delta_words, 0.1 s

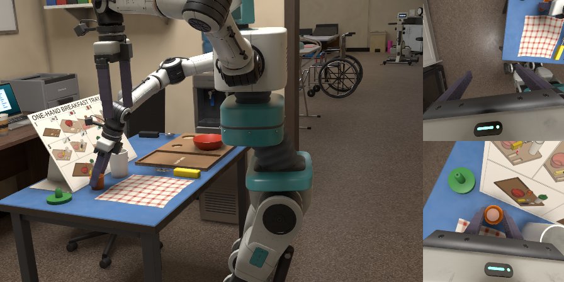R -421 540 1535, -40 91 5, 12 0 99, 49. L -245 222 1173, 0 100 0, 17 0 99, 128. Base. Camera 1331, -1 26 96, 100 4 0

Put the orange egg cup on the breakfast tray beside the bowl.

R up 5 close 9 L right 0 B500500500
